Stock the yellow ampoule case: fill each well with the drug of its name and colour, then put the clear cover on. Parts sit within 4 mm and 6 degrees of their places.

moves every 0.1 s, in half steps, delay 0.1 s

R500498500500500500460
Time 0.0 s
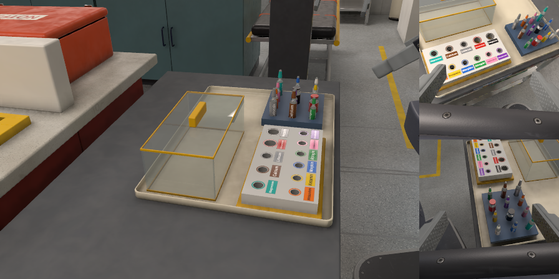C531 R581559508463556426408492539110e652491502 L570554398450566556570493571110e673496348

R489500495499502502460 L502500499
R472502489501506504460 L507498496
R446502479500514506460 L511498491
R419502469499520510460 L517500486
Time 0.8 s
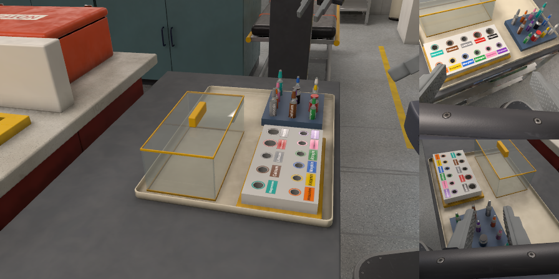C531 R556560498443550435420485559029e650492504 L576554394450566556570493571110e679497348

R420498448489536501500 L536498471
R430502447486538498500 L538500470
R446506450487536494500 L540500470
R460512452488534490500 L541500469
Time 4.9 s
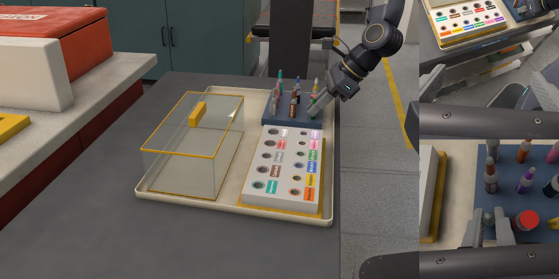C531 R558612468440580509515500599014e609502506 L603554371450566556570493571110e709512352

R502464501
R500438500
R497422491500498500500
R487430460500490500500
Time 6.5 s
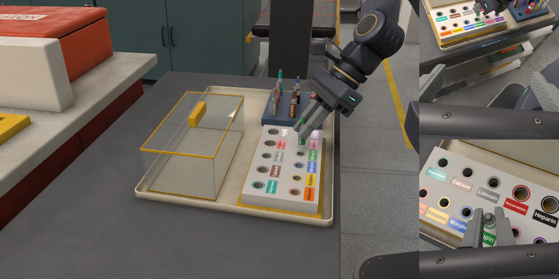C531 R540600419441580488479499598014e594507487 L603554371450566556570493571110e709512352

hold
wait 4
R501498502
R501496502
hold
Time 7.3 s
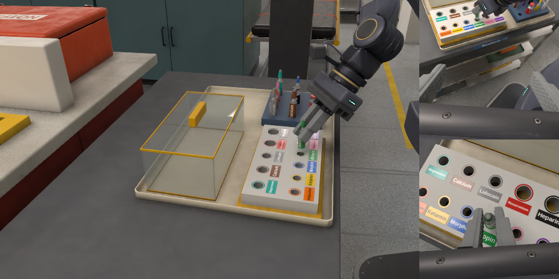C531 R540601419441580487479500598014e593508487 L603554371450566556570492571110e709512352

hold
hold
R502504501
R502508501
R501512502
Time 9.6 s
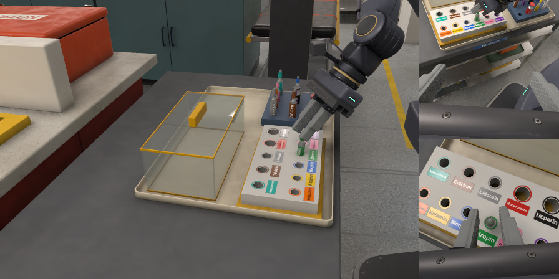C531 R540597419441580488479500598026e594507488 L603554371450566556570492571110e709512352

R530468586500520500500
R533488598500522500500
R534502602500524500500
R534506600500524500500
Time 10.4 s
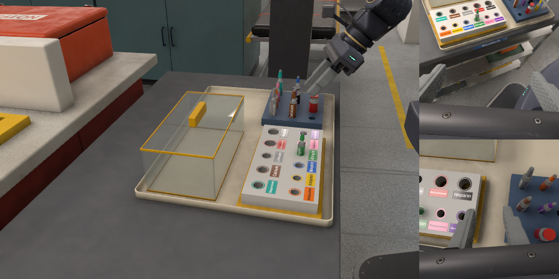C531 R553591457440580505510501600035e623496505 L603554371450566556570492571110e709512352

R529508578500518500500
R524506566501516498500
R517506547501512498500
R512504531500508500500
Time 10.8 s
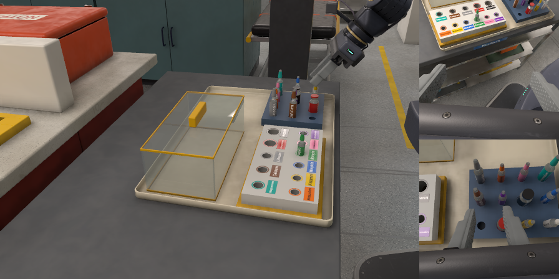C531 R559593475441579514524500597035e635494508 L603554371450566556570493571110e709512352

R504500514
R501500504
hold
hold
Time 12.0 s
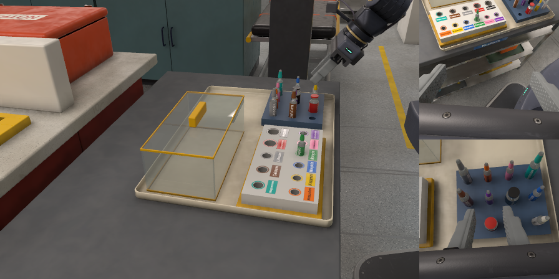C531 R561595479441579516527500596035e635494508 L603554371450566556570493571110e709512352

R500566500
R500572500
R502560501
R502540501
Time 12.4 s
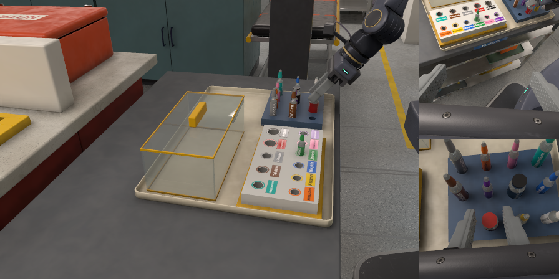C531 R560608479442580516527500596035e622497507 L603554371450566556570493571110e709512352

R502518499
hold
R500498500
R500498500500500500485
hold
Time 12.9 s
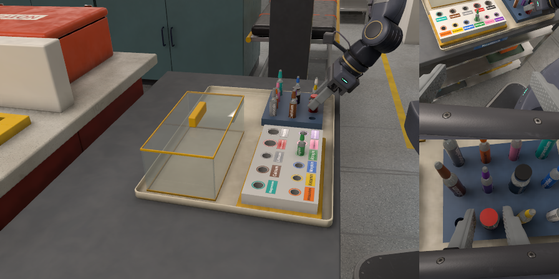C531 R561612478442580516527500596035e614500507 L603554371450566556570493571110e709512352

R501500502
hold
hold
hold
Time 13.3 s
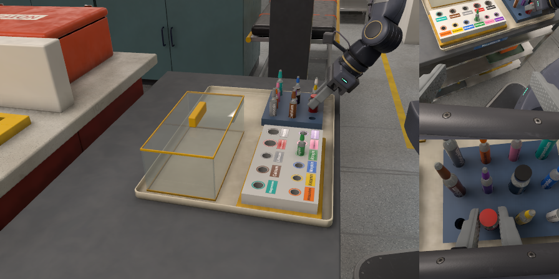C531 R561612479442579516527500596023e614500507 L603554371450566556570493571110e709512352

R500500500500500500496
R500496500
R500482500
R500462500
R497434495
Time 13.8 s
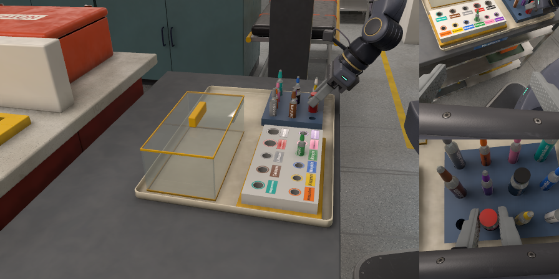C531 R560608479442580516527500596023e620498507 L603554371450566556570493571110e709512352

R490416484500496500500
R470430455500486500500
R447460425500478500500
R433484411500474500500e428516491
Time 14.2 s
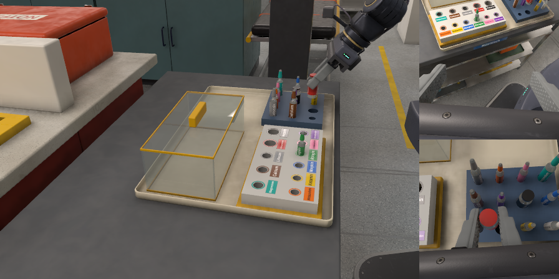C531 R554594469440579511518500598023e627495506 L604554371450566556570493571110e709512352

R432496408500472500500
R434504409500472500500
R433506404500472500500
R432508406499472502500
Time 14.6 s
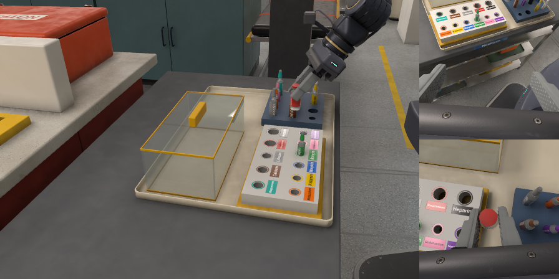C531 R539594450440580499498499600023e609500502 L603554371450566556570493571110e709512352

R437510412499474502500
R446514423498478501500
R458518439498482501500
R474520463499488502500
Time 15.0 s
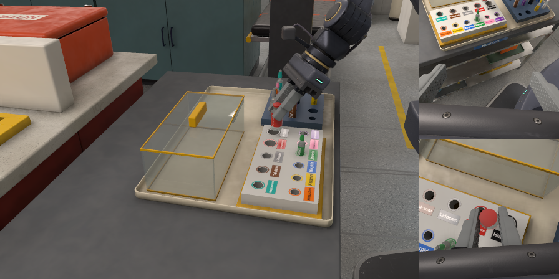C531 R527598433441580489482500598023e595507496 L603554371450566556570493571110e709512352

R489520482500494500500
R497512495 L502498501
hold
hold
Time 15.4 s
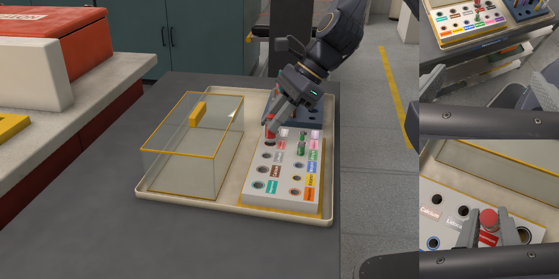C531 R526601430441580487479500598023e592510494 L603554371450566556570493571110e709512352

hold
hold
R503498503
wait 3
R501502502
R501508502
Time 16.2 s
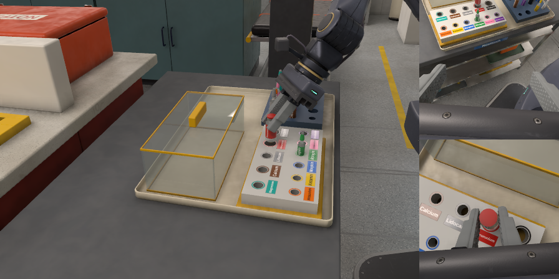C531 R526601431441580487479500598023e592510494 L603554371450566556570493571110e709512352

R501512502
R502514501
R502520501
R502524501
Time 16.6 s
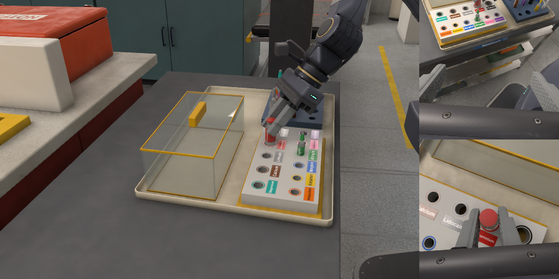C531 R526604431441580487479500598023e590511493 L603554371450566556570493571110e709512352

R502524501
R502520501500498500512
R501510502
R501504502
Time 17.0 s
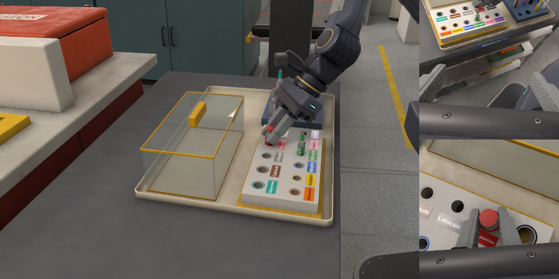C531 R526609431441580487478500598023e588512493 L603554371450566556570493571110e709512352

hold
hold
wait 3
R502482501
R501460502
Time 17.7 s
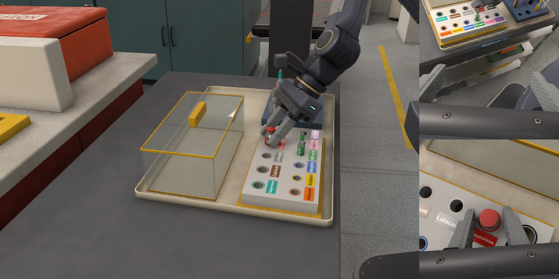C531 R526609431441580487478500598035e588513492 L603554371450566556570493571110e709512352

R506434508499504502500
R514424521500508500500
R534438548500514500500
R550464578500522500491
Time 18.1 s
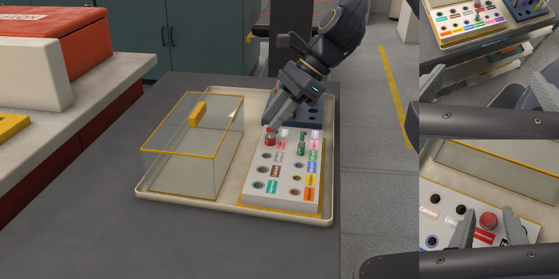C531 R527597433440580488481500598035e595507496 L603554371450566556570492571110e709512352

R558482593500526500500
R559494593500528500500
R561500596502528501500
R561502594502528501500
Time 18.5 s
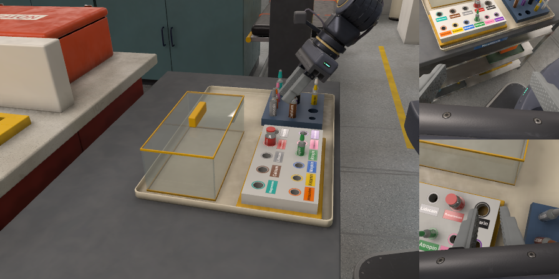C531 R538592450439579499499500600026e611499503 L603554371450566556570492571110e709512352

R561504594500528500500
R561506594500530500500
R560506591500528500500
R557508586500526500500
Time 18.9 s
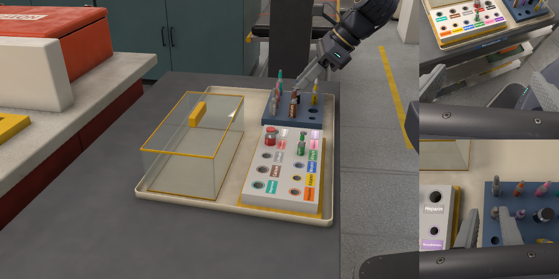C531 R551593471440579512520500598026e627495507 L603554371450566556570492571110e709512352

R550510576501522498500
R540512562502518499500
R526516539500512500500
R514518521500508500500
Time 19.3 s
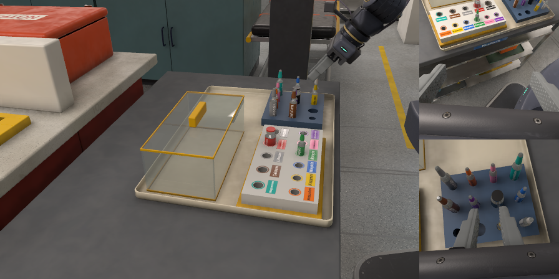C531 R562595487443579522535500594026e639494508 L603554371450566556570493571110e709512352

R506510508
hold
R500500500
hold
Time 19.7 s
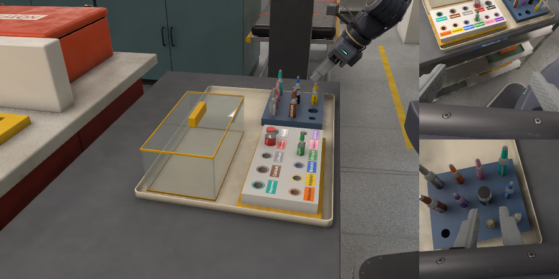C531 R564597490444579524539500592026e639494508 L603554371450566556570493571110e709512352

hold
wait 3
R498500499
hold
hold
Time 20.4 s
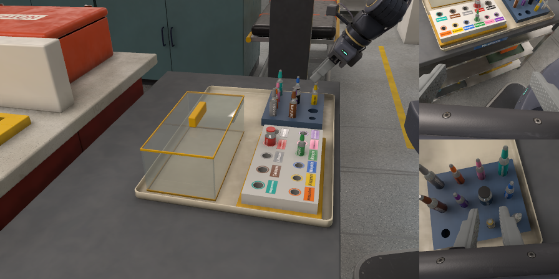C531 R564598490444579524539500592026e638494508 L603554371450566556570493571110e709512352

hold
R502516501
R502534501
R500550500
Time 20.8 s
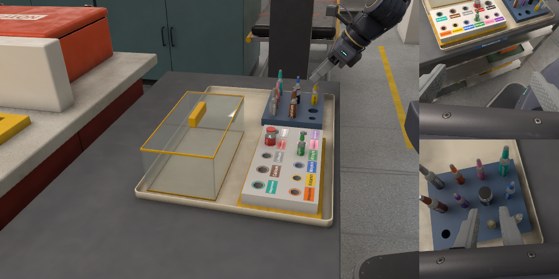C531 R564599489443579524539500592026e637494508 L603554371450566556570493571110e709512352

R500558500
R502546501
R501530502
R502514501
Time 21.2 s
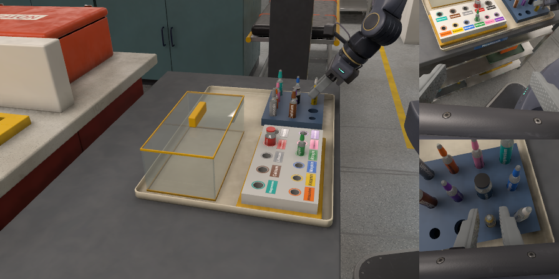C531 R563610489444579524539500592026e622497509 L603554371450566556570493571110e709512352

hold
hold
R502500501500500500485
hold
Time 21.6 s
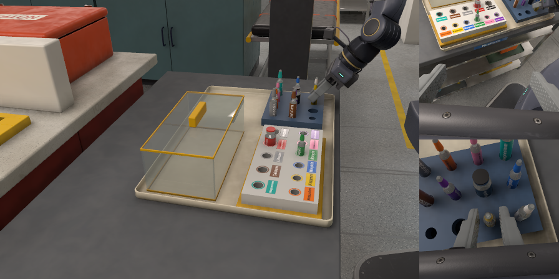C531 R564612489444579524539500592026e619498509 L603554371450566556570493571110e709512352

hold
hold
hold
hold
R500482500500500500496
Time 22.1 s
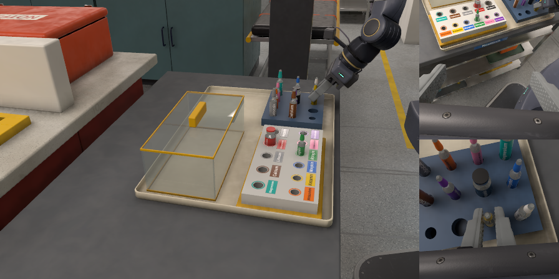C531 R564612489444579524539500592014e619498509 L603554371450566556570493571110e709512352

R500460500
R497432495500498500500
R494418484500496500500
R484428449500488500500
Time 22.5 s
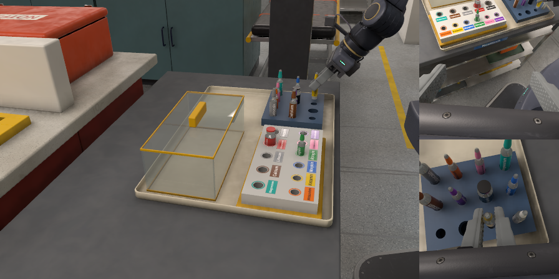C531 R563599488443579523537500593014e635494508 L603554371450566556570493571110e709512352

R473450417500480500500
R466468400500478500500
R465478395500476500500
R467484396500474500500e433512486
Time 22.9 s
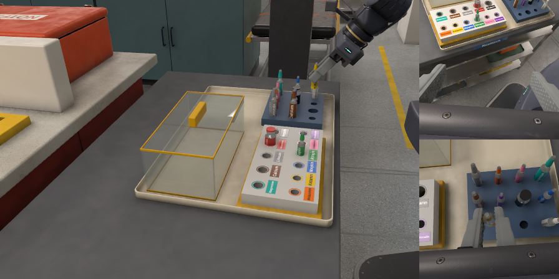C531 R557591471441579516525500597014e633494507 L603554371450566556570493571110e709512352

R466486391500474500500
R465488393498476499500
R466488391498476501500
R465490393499474502500
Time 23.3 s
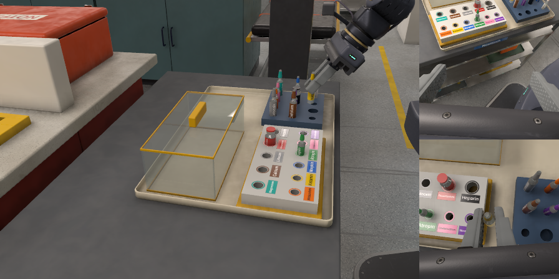C531 R549588445439579503505500600014e614497501 L603554371450566556570493571110e709512352

R465490393500474500500
R467492394500474500500
R469492395498476501500
R467494394498476501500
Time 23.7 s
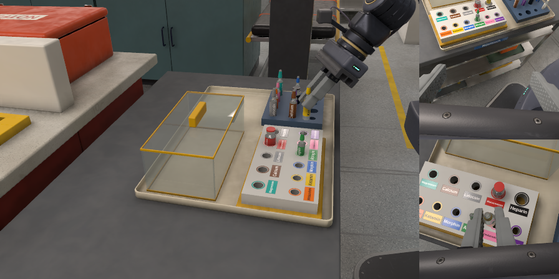C531 R543587425440580493488499599014e604501494 L603554371450566556570493571110e709512352

R468500392499474502500
R470514399500476500500
R473528410500478500500
R483546447498486501500
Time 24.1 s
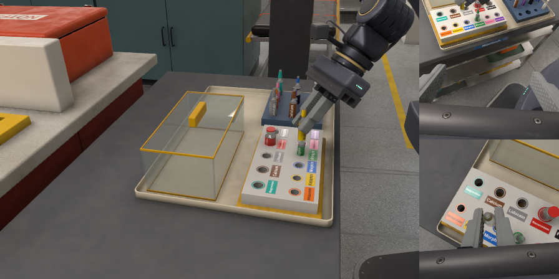C531 R535590400442580482469499595014e589510479 L603554371450566556570493571110e709512352

R496558480
R502552501
R503534505500500500500e485516493
R501516502
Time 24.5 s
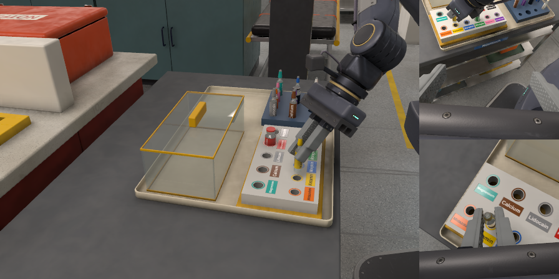C531 R534599397442579479467500594014e586514475 L603554371450566556570493571110e709512352

R501504502
hold
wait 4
R501496502
hold
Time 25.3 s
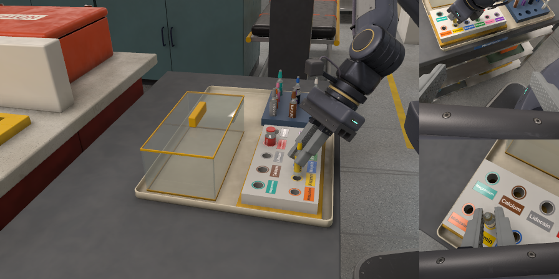C531 R534601397443579480467500594014e585515475 L603554371450566556570492571110e709512352

hold
hold
R502504501
R502508501
R502512501
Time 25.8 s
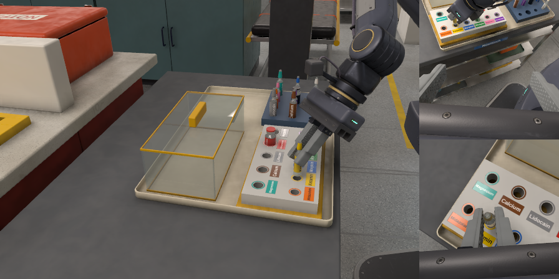C531 R534601397443579480467500594014e585515475 L603554371450566556570492571110e709512352

R503516503
R503520503
R501522502
R502522501
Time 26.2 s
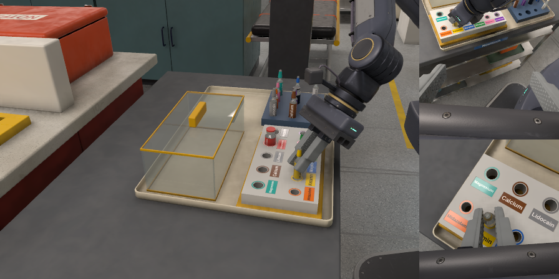C531 R534605397443579480467500594014e583516474 L603554371450566556570492571110e709512352

R502520501500500500512
R501510502
R501504502
hold
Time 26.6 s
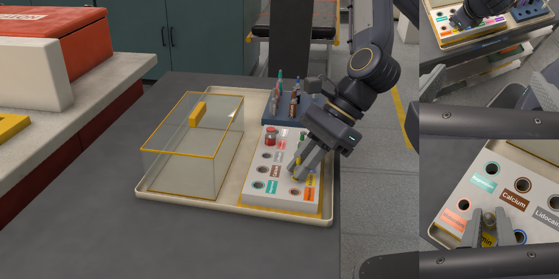C531 R534609397443579480467500594023e582518472 L603554371450566556570492571110e709512352

hold
hold
hold
hold
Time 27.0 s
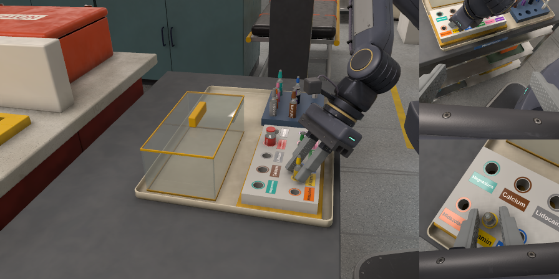C531 R534609397443579480467500594026e582518472 L603554371450566556570492571110e709512352

hold
hold
hold
R501482502
